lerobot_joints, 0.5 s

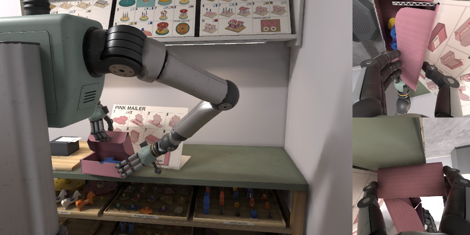R joints 59 49 -104 95 -10 17 -42, 483 -53 40, 13 84 -53, -99 15 0, 126, tips 0 -80 143, 23 69 147, 0 73 147, -23 72 147. L joints 96 33 -108 115 -57 -10 -17, 495 55 170, 19 -26 -95, 97 -8 21, 40, tips 0 30 145, 23 -30 147, 0 -27 147, -23 -28 147. Torso joints 858. Base. Camera -631 -543 508, 95 23 -21, 24 -97 -2
{"right_j1.pos": 58.9, "right_j2.pos": 48.5, "right_j3.pos": -104.4, "right_j4.pos": 95.1, "right_j5.pos": -10.0, "right_j6.pos": 16.7, "right_j7.pos": -42.3, "right_grip.pos": 100, "right_thumb_x.pos": 0.0, "right_thumb_y.pos": -80.0, "right_thumb_z.pos": 142.6, "right_index_x.pos": 23.0, "right_index_y.pos": 69.4, "right_index_z.pos": 146.8, "right_middle_x.pos": 0.0, "right_middle_y.pos": 73.0, "right_middle_z.pos": 146.9, "right_ring_x.pos": -23.0, "right_ring_y.pos": 72.0, "right_ring_z.pos": 146.9, "left_j1.pos": 95.8, "left_j2.pos": 33.1, "left_j3.pos": -108.4, "left_j4.pos": 115.3, "left_j5.pos": -57.3, "left_j6.pos": -10.3, "left_j7.pos": -16.9, "left_grip.pos": 32, "left_thumb_x.pos": 0.0, "left_thumb_y.pos": 30.3, "left_thumb_z.pos": 144.8, "left_index_x.pos": 23.0, "left_index_y.pos": -29.9, "left_index_z.pos": 146.9, "left_middle_x.pos": 0.0, "left_middle_y.pos": -27.2, "left_middle_z.pos": 146.5, "left_ring_x.pos": -23.0, "left_ring_y.pos": -27.6, "left_ring_z.pos": 146.7, "t1.pos": 858.3, "forward.pos": 0.0, "left.pos": 0.0, "turn_left.pos": 0.0}

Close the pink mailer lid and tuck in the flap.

{"right_j1.pos": 58.9, "right_j2.pos": 48.4, "right_j3.pos": -104.4, "right_j4.pos": 95.0, "right_j5.pos": -10.1, "right_j6.pos": 16.9, "right_j7.pos": -42.5, "right_grip.pos": 95, "right_thumb_x.pos": 0.0, "right_thumb_y.pos": -70.2, "right_thumb_z.pos": 146.5, "right_index_x.pos": 23.0, "right_index_y.pos": 63.2, "right_index_z.pos": 148.7, "right_middle_x.pos": 0.0, "right_middle_y.pos": 70.8, "right_middle_z.pos": 147.6, "right_ring_x.pos": -23.0, "right_ring_y.pos": 67.6, "right_ring_z.pos": 148.7, "left_j1.pos": 85.7, "left_j2.pos": 37.3, "left_j3.pos": -117.7, "left_j4.pos": 127.1, "left_j5.pos": -37.6, "left_j6.pos": -48.4, "left_j7.pos": -30.0, "left_grip.pos": 19, "left_thumb_x.pos": 0.0, "left_thumb_y.pos": 25.3, "left_thumb_z.pos": 143.9, "left_index_x.pos": 23.0, "left_index_y.pos": -26.7, "left_index_z.pos": 146.3, "left_middle_x.pos": 0.0, "left_middle_y.pos": -24.9, "left_middle_z.pos": 145.5, "left_ring_x.pos": -23.0, "left_ring_y.pos": -25.1, "left_ring_z.pos": 145.7, "t1.pos": 857.9, "forward.pos": -0.1, "left.pos": 0.0, "turn_left.pos": 0.0}
